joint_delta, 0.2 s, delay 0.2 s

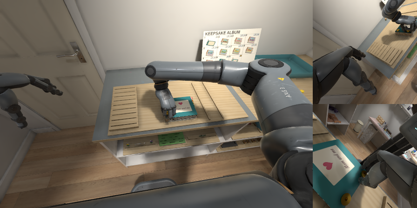R joints 74 47 -77 99 114 -103 -126, 453 -115 75, -1 2 -100, -97 -25 0, 28, tips 17 25 123, 26 69 125, 6 69 124, -13 40 67. L joints 67 146 -64 136 -48 46 164, 373 294 307, 0 1 -100, -94 34 0, 96, tips 17 13 122, 29 -106 123, 6 -107 125, -18 -107 121. Torso joints 677. Base. Head -8 52. Camera 125 -10 575, 61 -9 -79, -14 -99 0

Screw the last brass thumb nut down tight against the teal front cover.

R501499498502496499503494t500504500i500495500m500496500r500500500 Lt500500500i500500500m500500500r500500500
